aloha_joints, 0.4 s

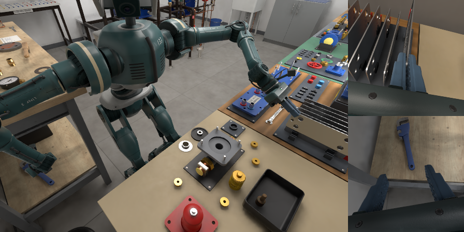R joints -19 86 -77 99 60 -45 20, -138 -527 579, -70 -18 -69, -25 97 0, 60. L joints 99 57 -111 103 -152 44 81, 637 291 910, 88 0 -47, 0 -100 0, 4. Torso joints 280. Base. Camera 669 -407 1354, -52 53 -67, 71 71 1
[1.735, 1.002, -1.936, 1.800, -2.649, 0.766, 1.406, 0.03, -0.334, 1.506, -1.351, 1.732, 1.051, -0.791, 0.346, 0.54, 0.280, 0.000, 0.000, 0.000]

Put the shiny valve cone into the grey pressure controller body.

[1.862, 1.080, -1.914, 1.910, -2.560, 0.830, 1.322, 0.00, -0.335, 1.509, -1.351, 1.736, 1.051, -0.790, 0.347, 0.54, 0.279, 0.000, 0.000, 0.000]
